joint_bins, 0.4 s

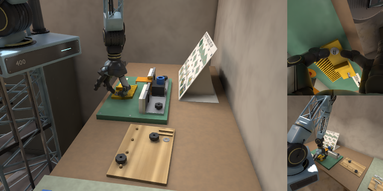R joints -26 43 25 141 -93 16 -33, 308 296 42, -1 0 -100, -99 14 1, 25, tips 0 -25 157, 30 117 164, 0 23 160, -30 117 164. Torso joints 582. Base. Camera 943 -490 518, -47 77 -44, 86 52 -1

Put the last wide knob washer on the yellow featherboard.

128 125 129 129 135 127 121 44 128 128 128 128 132 124 128 128 128 128 132 124 128 128 128 128
